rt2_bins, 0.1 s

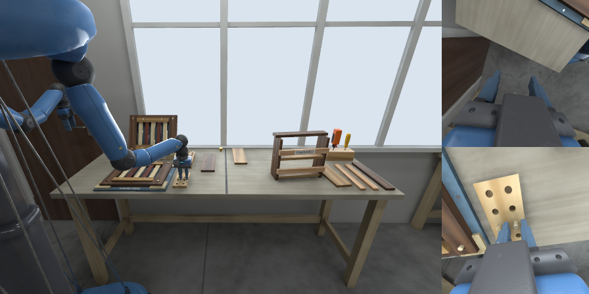R 338 -536 40, 0 0 -100, -23 -97 0, 24. L 671 113 291, 6 -1 -100, -100 -1 -6, 63. Base. Camera -696 -516 648, 90 -21 -38, -23 -97 0

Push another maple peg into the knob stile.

0 128 128 128 128 128 128 254 128 128 128 128 128 128 85 128 128 128
